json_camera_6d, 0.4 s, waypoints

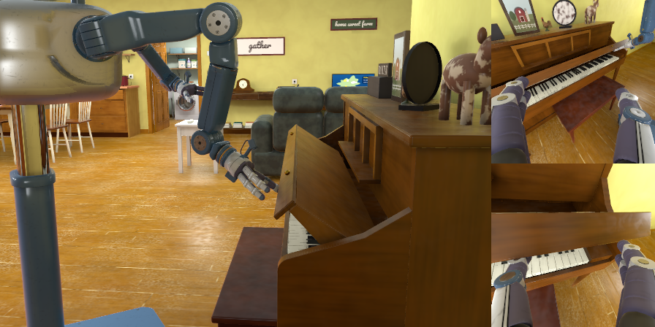R 69 73 1185, 74 58 -34, -38 -5 -92, 126, tips 0 -73 146, 12 74 147, -12 74 147. L -180 -285 1972, 73 40 -56, -68 27 -68, 126, tips 0 75 145, 12 -74 147, -12 -74 147. Camera 1181, -1 -98 -20
{"right": {"position": [0.069, 0.073, 1.185], "rotation": [0.547, -0.817, -0.185, -0.384, -0.047, -0.922], "gripper": 0.126, "thumb": [0.000, -0.073, 0.146], "index": [0.012, 0.074, 0.147], "middle": [-0.012, 0.074, 0.147]}, "left": {"position": [-0.180, -0.285, 1.972], "rotation": [0.123, -0.873, -0.471, -0.678, 0.273, -0.683], "gripper": 0.126, "thumb": [0.000, 0.075, 0.145], "index": [0.012, -0.074, 0.147], "middle": [-0.012, -0.074, 0.147]}}

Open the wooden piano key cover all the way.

{"right": {"position": [0.112, 0.014, 1.167], "rotation": [0.596, -0.770, -0.227, -0.407, -0.046, -0.912], "gripper": 0.126, "thumb": [0.000, -0.075, 0.146], "index": [0.012, 0.074, 0.147], "middle": [-0.012, 0.074, 0.147]}, "left": {"position": [-0.178, -0.284, 1.972], "rotation": [0.125, -0.873, -0.471, -0.677, 0.272, -0.684], "gripper": 0.126, "thumb": [0.000, 0.075, 0.145], "index": [0.012, -0.074, 0.147], "middle": [-0.012, -0.074, 0.147]}}
